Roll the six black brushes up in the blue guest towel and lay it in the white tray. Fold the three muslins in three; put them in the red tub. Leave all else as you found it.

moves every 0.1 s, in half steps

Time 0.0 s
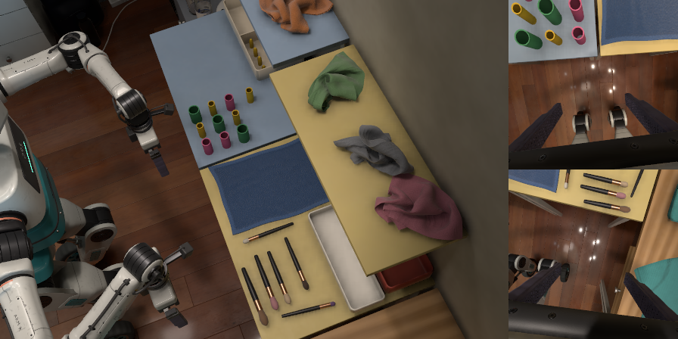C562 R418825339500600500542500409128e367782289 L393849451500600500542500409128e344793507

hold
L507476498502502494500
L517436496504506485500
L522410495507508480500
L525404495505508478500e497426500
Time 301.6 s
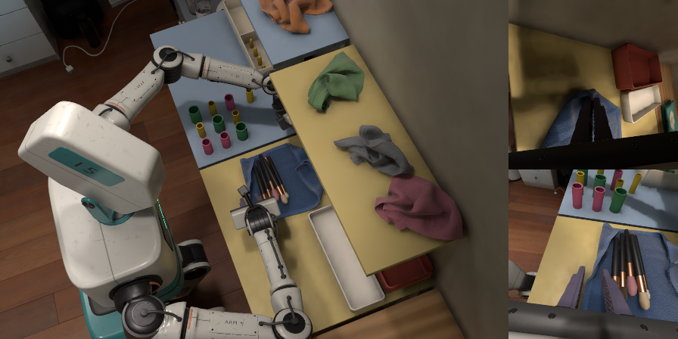C562 R459876426483576563595497530033e488806313 L510868454545570445526431433004e408800496

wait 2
R502502501500500500496
R504502501500500500492
R504502501499500502500
R504502501499502502488
R504502501
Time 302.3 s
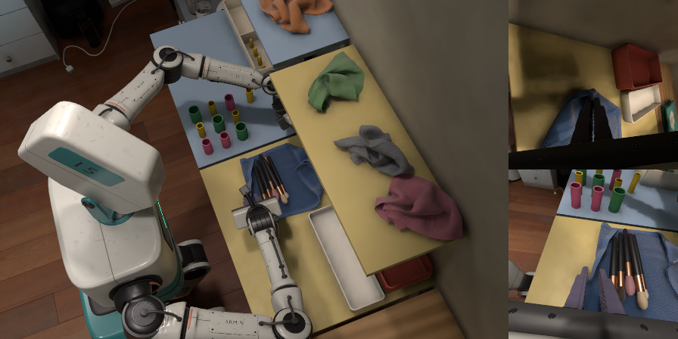C562 R460876426483576563595497530021e488805313 L510868454545570445526431433004e408800496

R504502501499500502494
hold
R504502501499500502497
hold
R504504501499500502496
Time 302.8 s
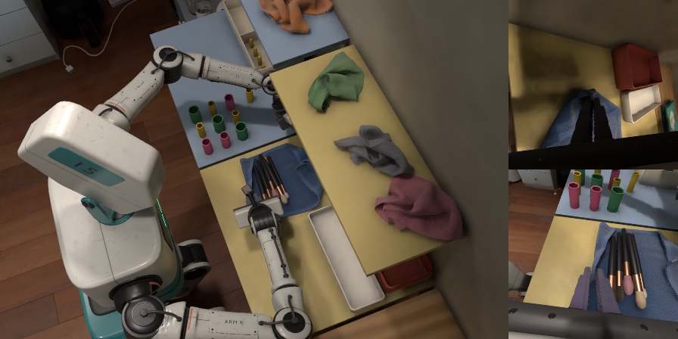C562 R461876426482576562595498530012e488805313 L510868454545570445526431433004e408800496

R506504502
R506502502499500502497
hold
R504504501
R504504501
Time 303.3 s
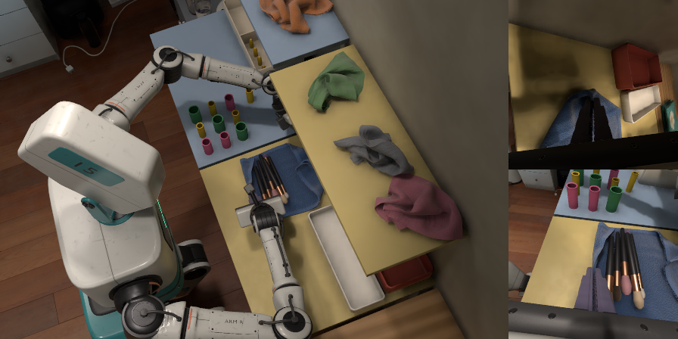C562 R462876427481576562595499530003e488805314 L510868454545570445526431433004e408800496

R504504501499500502500
R504504501499500502490
hold
hold
hold
hold
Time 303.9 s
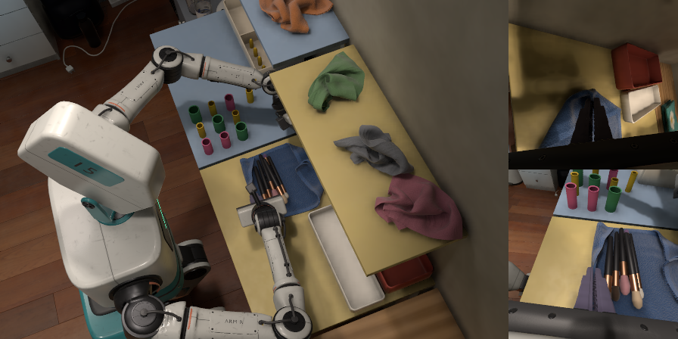C562 R463876427480576562595500530003e488805314 L510868454545570445526431433004e408800496

R507488504500498500500e503486503
R513472506503498500500e504480501
R515464510504498501500
R517464511506498502500
R522466514504496501500
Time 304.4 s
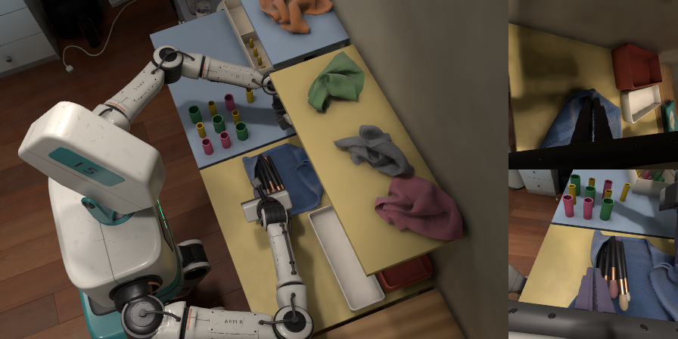C562 R466869429479574564595500532003e489802313 L510868454545570445526431433004e408800496

R525470514503496503500
R527472515503496503500
R527478515
R528484516504498501500
R531488519504496501500
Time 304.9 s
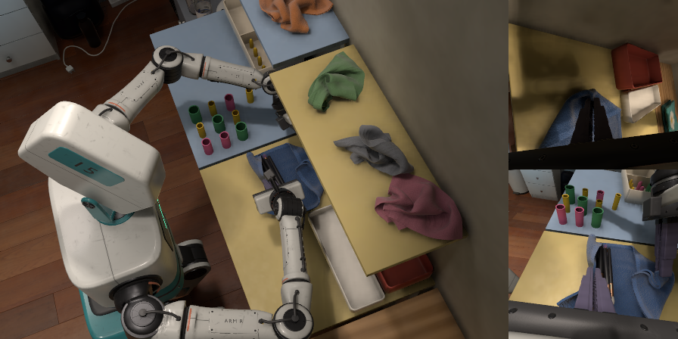C562 R474862433475572565594500535003e489801315 L510868454545570445526431433004e408800496

R534496519504496501500 L500500500
R534498519504496501500
R533500520
R533500520503498500500
R534504519504496501500e496510523
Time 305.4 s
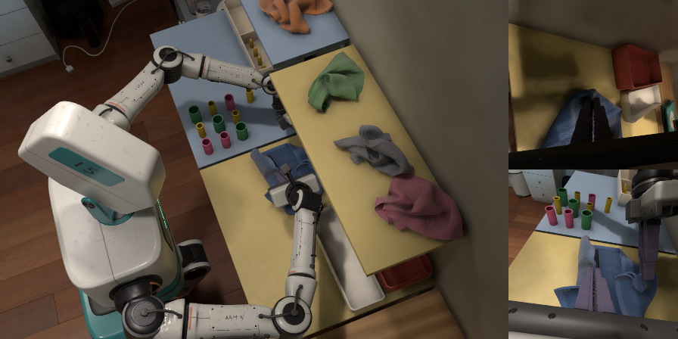C562 R483862439473570566592500538003e488805320 L510868454545570445526431433004e408800496

R533510517504494501500
R530518515503496500500
R525522514502496501500
R513514509
R505504504
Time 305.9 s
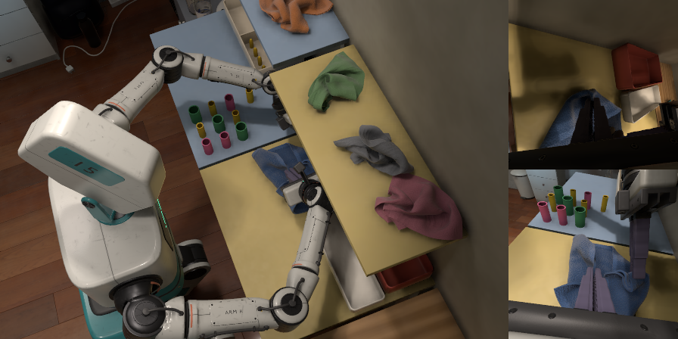C562 R490866442469568567591501541003e486810326 L510868454545570445526431433004e408800496

hold
hold
hold
hold
hold
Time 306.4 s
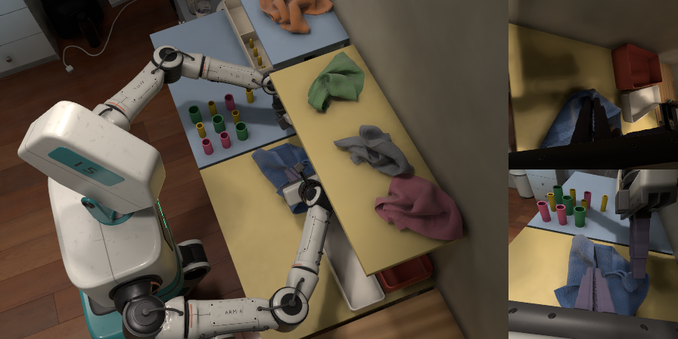C562 R490866442469568567591500541003e487810326 L510868454545570445526431433004e408800496

hold
hold
hold
hold
hold
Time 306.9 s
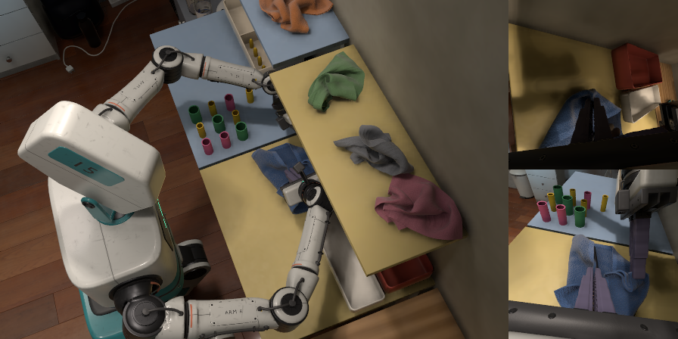C562 R490866442469568567591500541003e487809326 L510868454545570445526431433004e408800496

hold
hold
R491502495
R484502491498498499500
R482504490
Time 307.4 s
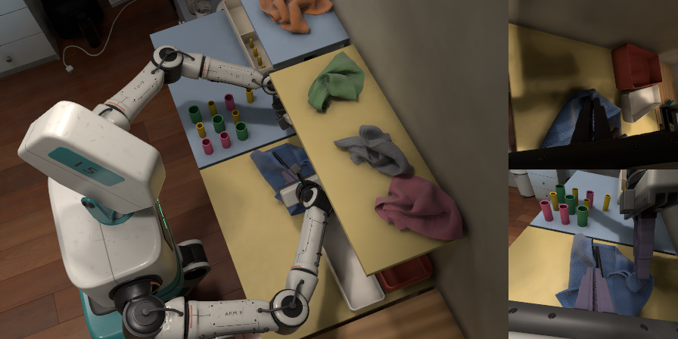C562 R488866441469568566591500542003e487809325 L510868454545570445526431433004e408800496

R484502491498500499511
R493502496
R502500501498500499522
R506500502
R507500504499500502512
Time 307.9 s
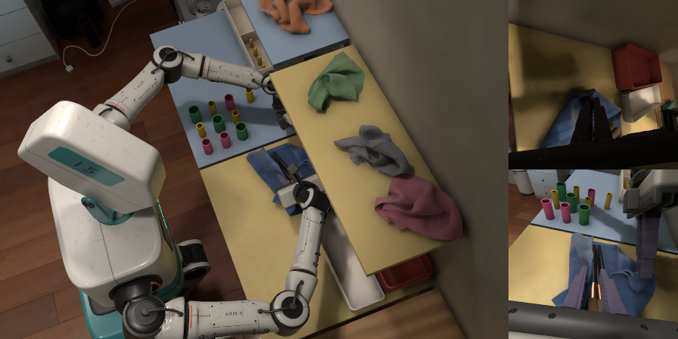C562 R487866440470570565591500541034e487809324 L510868454545570445526431433004e408800496

R507500504
R507498504
R507488501
R508478499498500499500
R510476498
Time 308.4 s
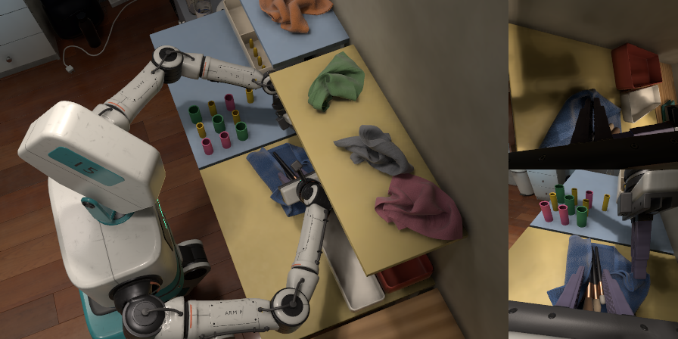C562 R489863441470570565591500541036e487808325 L510868454545570445526431433004e408800496

R507476495498500499500
R500474484498502499500e509474484
R492470475498504499500
R486470470498504499500
R486474470497504500500
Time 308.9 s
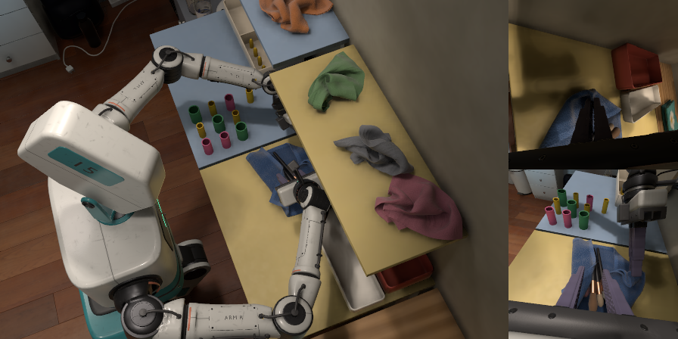C562 R487856435473571565592500539036e489802319 L510868454545570445526431433004e408800496

R491484482497502500500
hold
hold
R500500500
hold
hold
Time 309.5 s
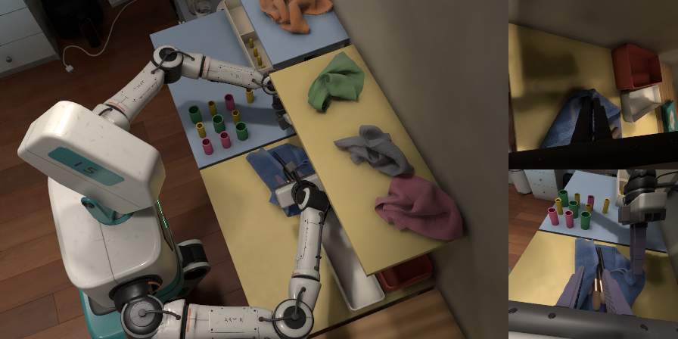C562 R487854434473572564592500538036e489800317 L510868454545570445526431433004e408800496

R481504494494500498464
R459510489490502497500
R452514485487502494500
R455518485487502494500
R458522485485502496500e503472515
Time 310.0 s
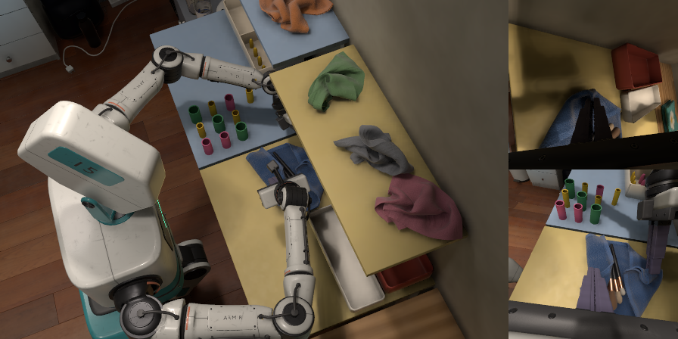C562 R476858430478579557593500537000e490796317 L510868454545570445526431433004e408800496

R459528483484502494500
R463532482484502494500
R467538483484502494500
R475542486485500496500
R482546490490500497500
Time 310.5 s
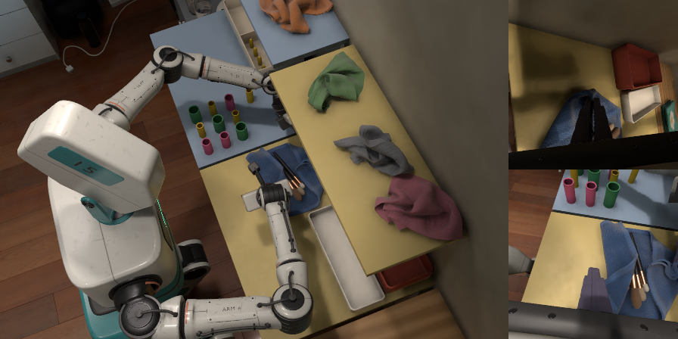C562 R468868426483587546593500535000e490792323 L510868454545570445526431433004e408800496

R490550494494500498500
R493548496
R497528497
R498510499
hold
hold
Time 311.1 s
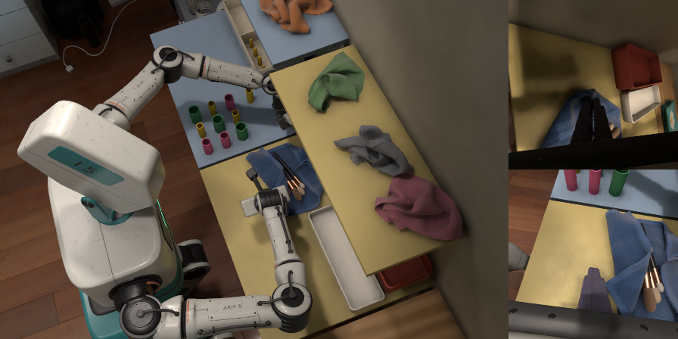C562 R466876425483588544594500535000e490796324 L510868454545570445526431433004e408800496

R509498505
R519498508
R522494508
R519488508e501490508
R518482507
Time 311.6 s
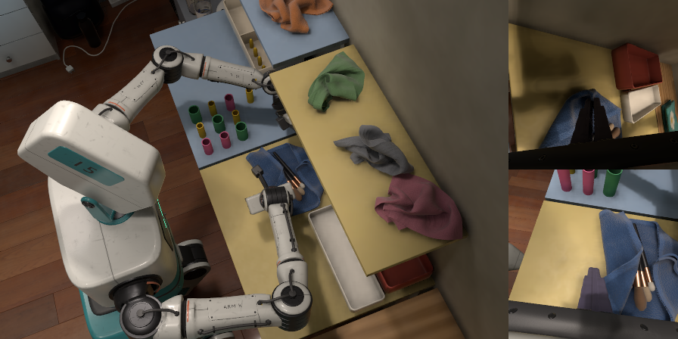C562 R471875427483588544594500535000e490795325 L510868454545570445526431433004e408800496

R516480506
R517480504
R516482506
R519486506
R520490507
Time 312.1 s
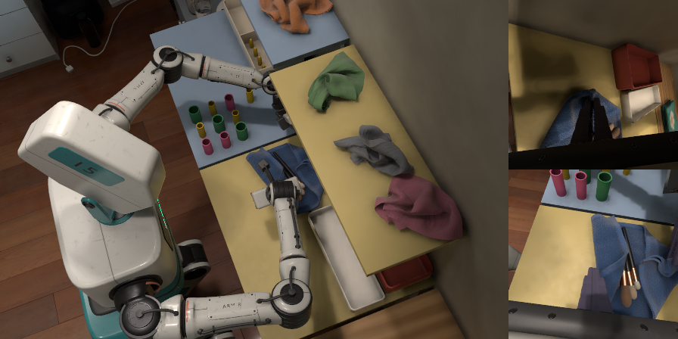C562 R475870429483588544593500535000e490793326 L510868454545570445526431433004e408800496

R522492508504500501500
R522492508509498505500
R525492505513498506500
R525492505516498506500
R522492508516496506500
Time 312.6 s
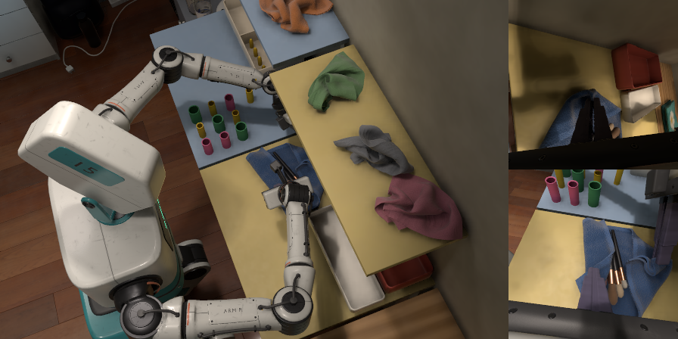C562 R481867431479583552593500537000e490797322 L510868454545570445526431433004e408800496

R522492508515496504500
R522492508510498503500
R523494507
R522496508
R521496510
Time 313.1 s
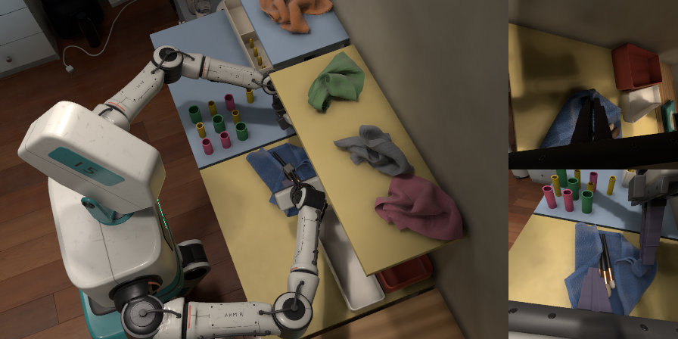C562 R487866432476578557592500539000e489801321 L510868454545570445526431433004e408800496

R523494509e501490517
R521496510e500494513
R513496506e499500507
Re500500503
hold
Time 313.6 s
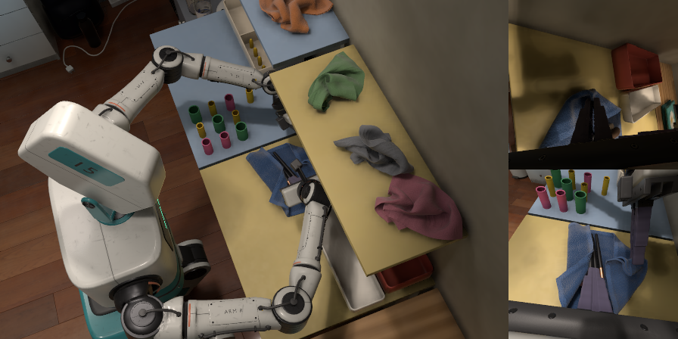C562 R492865435476579557592500539000e489801324 L510868454545570445526431433004e408800496

hold
R492486504495502493500
R485474505493502486500
R479470509491500482500
R477476512489500482500
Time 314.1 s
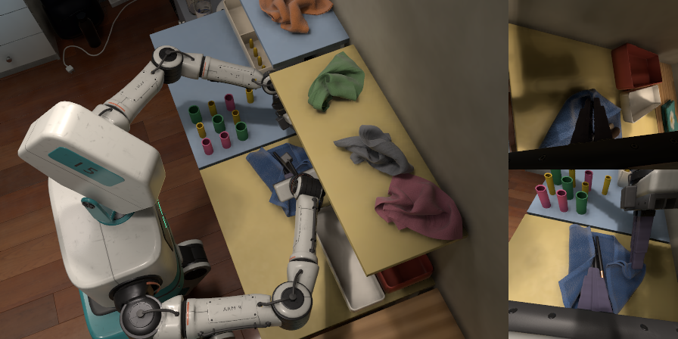C562 R489860436483583554592494538000e490794326 L510868454545570445526431433004e408800496

R474484515487502481500
R471492515486502480500
R470502514483502480500
R471510515479504482500
R473518514477506483500e476464571
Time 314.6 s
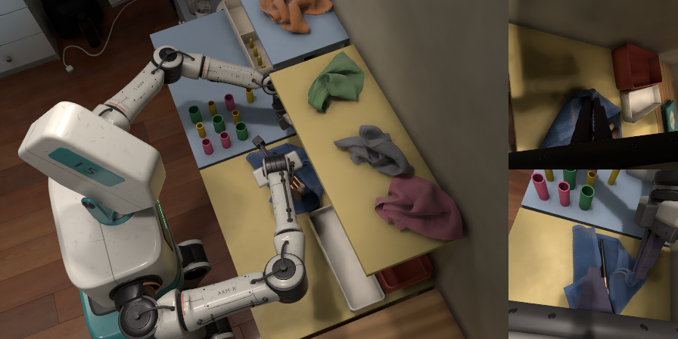C562 R481859440500591541591483538000e487783339 L510868454545570445526431433004e408800496

R477522512477506483500
R488528505482504487500
R494534500490502494500
R500538497497500497500
R501538496
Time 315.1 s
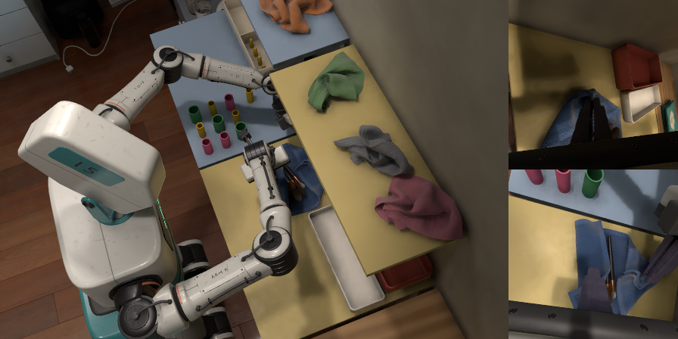C562 R478867441510595528590480538000e482782351 L510868454545570445526431433004e408800496

R505524491500500500500
R512506486
R513498485
R514496483
R514496483
